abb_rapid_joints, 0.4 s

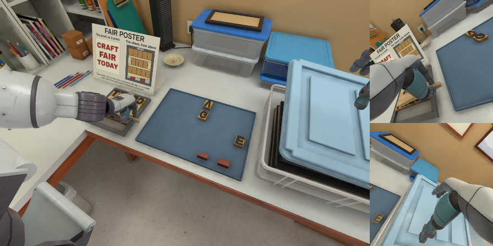R joints 92 49 -53 124 58 -99 60, 651 -168 1199, 0 0 -100, 100 0 0, 119, tips 21 -14 152, 30 130 154, 6 130 155. L joints 101 98 -119 133 14 -49 85, 461 477 874, 9 4 -100, -96 -26 -10, 0, tips 21 -45 153, 24 -72 154, 9 -56 79. Torso joints 503. Camera 164 37 1464, 52 30 -80, 50 -87 0
T_ROB_R: MoveAbsJ [92.0,49.4,-53.4,123.7,57.8,-99.4,60.4], vmax, fine, tool0;
T_ROB_R: g_MoveTo 119.0;
T_ROB_R: Set_thumb [21.3,-13.6,151.9];
T_ROB_R: Set_index [29.9,129.6,153.6];
T_ROB_R: Set_middle [5.8,130.3,154.5];
T_ROB_L: MoveAbsJ [101.5,97.8,-119.0,133.0,14.1,-48.8,85.3], vmax, fine, tool0;
T_ROB_L: g_MoveTo 0.0;
T_ROB_L: Set_thumb [21.5,-44.8,152.5];
T_ROB_L: Set_index [24.4,-71.7,154.4];
T_ROB_L: Set_middle [8.9,-55.8,78.7];
Set_torso [503.2];

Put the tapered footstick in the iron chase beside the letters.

T_ROB_R: MoveAbsJ [91.9,49.4,-53.6,123.5,57.7,-99.3,60.3], vmax, fine, tool0;
T_ROB_R: Set_thumb [21.2,-13.5,151.9];
T_ROB_R: Set_index [30.0,129.5,153.6];
T_ROB_R: Set_middle [5.7,130.2,154.5];
T_ROB_L: MoveAbsJ [100.9,105.8,-119.7,129.3,14.9,-38.9,79.2], vmax, fine, tool0;
T_ROB_L: g_MoveTo 0.6;
T_ROB_L: Set_thumb [23.6,-65.1,144.4];
T_ROB_L: Set_index [28.0,-51.0,146.0];
T_ROB_L: Set_middle [8.9,-55.8,78.6];
